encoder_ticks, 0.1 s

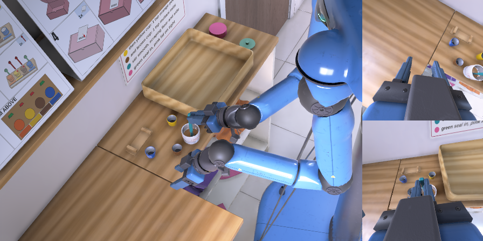R joints -53 -5 104 -58 -75 71, 464 -4 141, 86 -22 -47, -25 -97 0, 11. L joints 0 -17 122 0 -65 0, 470 215 118, 65 0 -76, 0 -100 0, 54. Torso joints 756. Base. Camera 139 1037 1554, 20 -57 -79, -97 -21 -10
1442,1990,3227,1390,1198,2860,11,2047,1854,3436,2049,1313,2048,54,756,0,0,2048

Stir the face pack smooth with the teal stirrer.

1446,1963,3253,1392,1202,2859,0,2048,1854,3435,2049,1313,2048,54,756,0,0,2048
